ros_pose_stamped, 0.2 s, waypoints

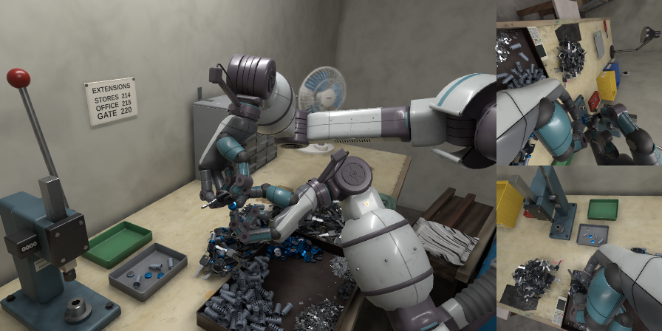R 768 -64 997, -4 78 -63, 51 -52 -68, 10, tips 24 36 133, 26 77 136, 9 56 79. L 758 -97 964, 90 -42 9, -36 -64 67, 0, tips 26 -45 133, 27 -72 135, 9 -56 78. Camera 882 465 1290, -25 -89 -38, -97 26 3
right_pose: {position: {x: 0.7678, y: -0.0638, z: 0.9965}, orientation: {x: -0.866, y: -0.249, z: -0.096, w: 0.422}}
right_gripper: {position: 0.0104}
right_thumb: {thumb_x: 0.0243, thumb_y: 0.0355, thumb_z: 0.1332}
right_index: {index_x: 0.0262, index_y: 0.0769, index_z: 0.1356}
right_middle: {middle_x: 0.0086, middle_y: 0.0558, middle_z: 0.0788}
left_pose: {position: {x: 0.7579, y: -0.0972, z: 0.9643}, orientation: {x: 0.668, y: 0.103, z: 0.612, w: 0.410}}
left_gripper: {position: 0.0000}
left_thumb: {thumb_x: 0.0255, thumb_y: -0.0453, thumb_z: 0.1328}
left_index: {index_x: 0.0269, index_y: -0.0718, index_z: 0.1352}
left_middle: {middle_x: 0.0089, middle_y: -0.0557, middle_z: 0.0783}

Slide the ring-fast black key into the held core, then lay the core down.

right_pose: {position: {x: 0.7659, y: -0.0675, z: 0.9925}, orientation: {x: -0.865, y: -0.255, z: -0.100, w: 0.421}}
right_gripper: {position: 0.0000}
right_thumb: {thumb_x: 0.0250, thumb_y: 0.0452, thumb_z: 0.1299}
right_index: {index_x: 0.0283, index_y: 0.0651, index_z: 0.1289}
right_middle: {middle_x: 0.0086, middle_y: 0.0559, middle_z: 0.0788}
left_pose: {position: {x: 0.7581, y: -0.0973, z: 0.9642}, orientation: {x: 0.670, y: 0.103, z: 0.612, w: 0.408}}
left_thumb: {thumb_x: 0.0263, thumb_y: -0.0503, thumb_z: 0.1313}
left_index: {index_x: 0.0282, index_y: -0.0659, index_z: 0.1322}
left_middle: {middle_x: 0.0089, middle_y: -0.0557, middle_z: 0.0782}
